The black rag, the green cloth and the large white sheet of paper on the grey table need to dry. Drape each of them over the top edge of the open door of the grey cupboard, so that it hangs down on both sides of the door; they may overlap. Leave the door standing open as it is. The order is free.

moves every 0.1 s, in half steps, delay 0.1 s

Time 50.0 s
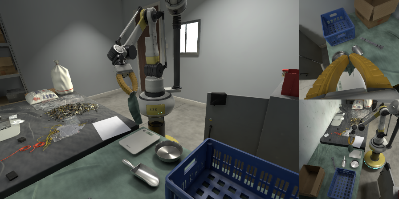C520 R484553424541572444419500441002e503452541

R610484508500462498500
R608486508500462498500
R610486508500460498500
R610486508498460498500
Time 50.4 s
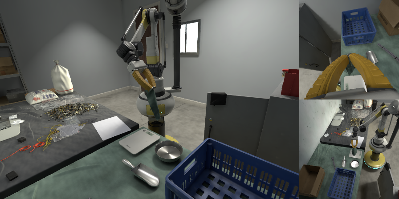C520 R508550426555573458439500420002e505452543

R606486508498462498500
R604486508500462498500
R602488506500460498500
R602490506500460498500
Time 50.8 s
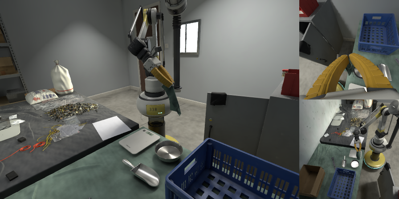C520 R531547428564573476465500406002e505453540

R602488510500462498500
R599488518500462498500
R597490524502462498500
R598490530502462498500
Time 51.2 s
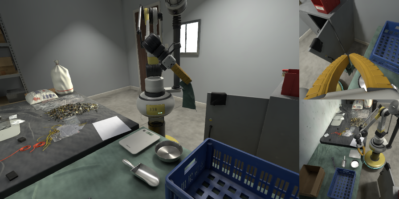C520 R553545432568573496493500400002e506453534

R594490533500462498500
R594488539500462498500
R592488543500462498500
R591488549500462496500
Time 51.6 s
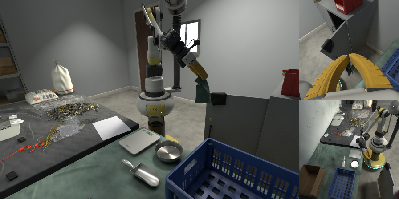C520 R574542441567573515522500402002e509454530

R589488553500462496500
R585490557502462498500
R582490565502462496500
R580490569502462496500
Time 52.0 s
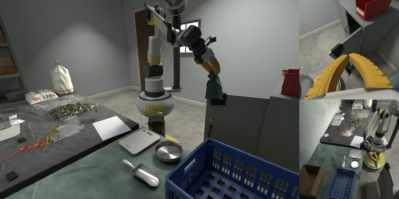C520 R593540455560572534549500413002e514455527

R572490572504468494500
R566494572504474494500
R558496573504480494500
R554496573506484492500
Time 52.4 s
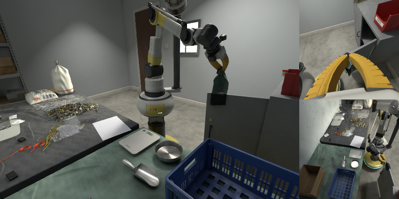C520 R608538471554569548566500425002e518455526

R550498575508488492500
R546500575508490492500
R548500577509490490500
R546500575509492490500
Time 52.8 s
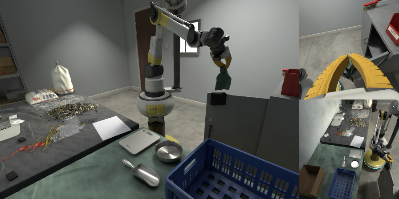C520 R618538488553564556573500431002e519455529

R544510571508494492500
R540524564506494492500
R533544550506496494500
R522560533506500496500
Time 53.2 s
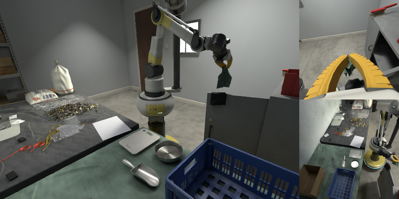C520 R627543502553558562576500435002e523456528

R509572511
R496582492
R489584479500500500500
R484580471
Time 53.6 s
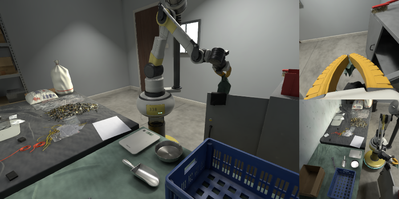C520 R627561502555556562575500434002e532460519

R478562463496500504500
R473542454494502506500
R469526450494504508500
R465520444492504508500
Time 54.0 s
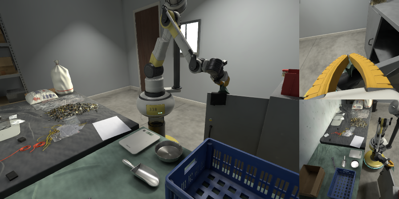C520 R621571492554559560574500433002e535464512

R467520446492504508500
R471524450492504508500
R478530459494504508500
R482536469494504508500
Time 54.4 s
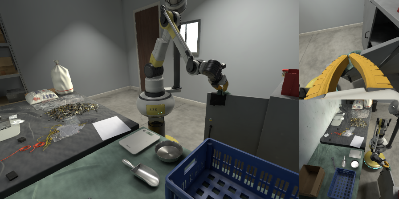C520 R615576482553564555572500431002e534465507

R483540475492504508500
R485540477492504508500
R489536481494504506500
R491530483496502506500
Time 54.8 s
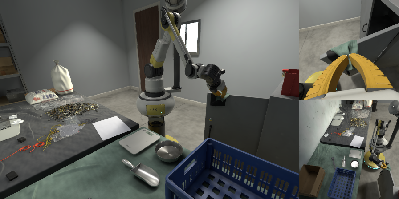C520 R612585477552569550570500428002e536468503

R495518490
hold
hold
hold
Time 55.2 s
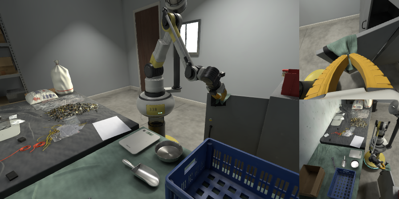C520 R611587475551571550570500428002e536469502

R500500500
hold
hold
hold
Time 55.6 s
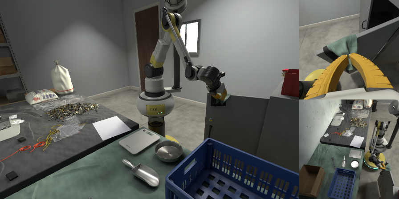C520 R611587475550571549570500428002e536469502

hold
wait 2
R500500500500502500540
R500500500500502500540
R500500500500500500540
